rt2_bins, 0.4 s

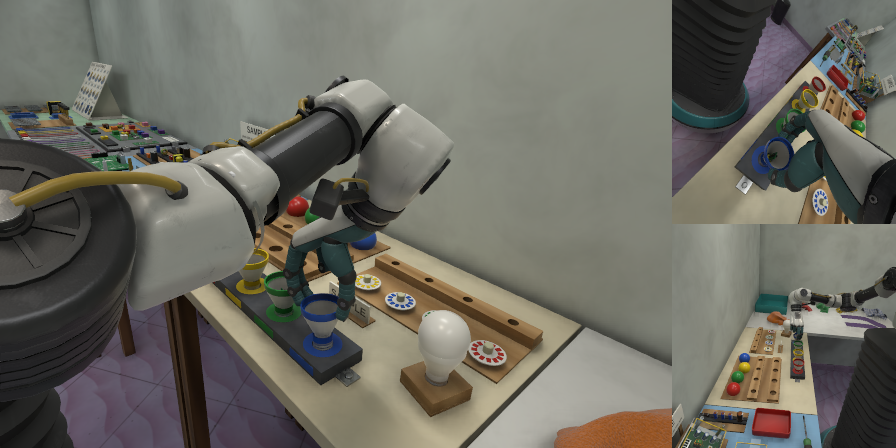R 371 -403 81, -2 -8 -100, 6 100 -8, 48, tips 15 14 124, 23 78 125, 6 78 125, -10 43 56, -22 42 51. Base. Camera 24 -666 372, 75 53 -39, 59 -80 4

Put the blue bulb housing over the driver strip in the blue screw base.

0 126 125 125 141 124 128 166 127 128 128 129 128 128 128 128 128 128 128 128 128 128 128 128 128 128
